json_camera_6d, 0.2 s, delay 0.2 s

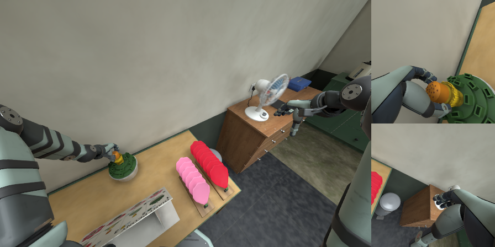R 345 -2 432, 0 71 71, 3 -71 71, 81, tips 13 -10 103, 18 89 104, 3 90 105, -11 90 102. L -391 175 683, 1 71 70, 10 70 -71, 53, tips 14 -7 105, 20 -72 105, 5 -72 105, -9 -34 52. Base. Camera 825, 0 -71 -71
{"right": {"position": [0.345, -0.002, 0.432], "rotation": [-0.999, -0.024, 0.025, 0.034, -0.706, 0.708], "gripper": 0.081, "thumb": [0.013, -0.010, 0.103], "index": [0.018, 0.089, 0.104], "middle": [0.003, 0.090, 0.105], "ring": [-0.011, 0.090, 0.102]}, "left": {"position": [-0.391, 0.175, 0.683], "rotation": [0.995, -0.082, 0.063, 0.103, 0.698, -0.709], "gripper": 0.053, "thumb": [0.014, -0.007, 0.105], "index": [0.020, -0.072, 0.105], "middle": [0.005, -0.072, 0.105], "ring": [-0.009, -0.034, 0.052]}, "base": [0.000, 0.000, 0.000]}

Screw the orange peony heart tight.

{"right": {"position": [0.345, -0.002, 0.433], "rotation": [-0.999, -0.025, 0.024, 0.034, -0.706, 0.707], "gripper": 0.081, "thumb": [0.013, -0.010, 0.103], "index": [0.018, 0.089, 0.104], "middle": [0.003, 0.090, 0.105], "ring": [-0.011, 0.090, 0.102]}, "left": {"position": [-0.388, 0.174, 0.684], "rotation": [0.622, -0.556, 0.551, 0.783, 0.438, -0.442], "gripper": 0.050, "thumb": [0.012, -0.008, 0.105], "index": [0.020, -0.071, 0.106], "middle": [0.005, -0.070, 0.105], "ring": [-0.009, -0.033, 0.056]}, "base": [0.000, 0.000, 0.000]}
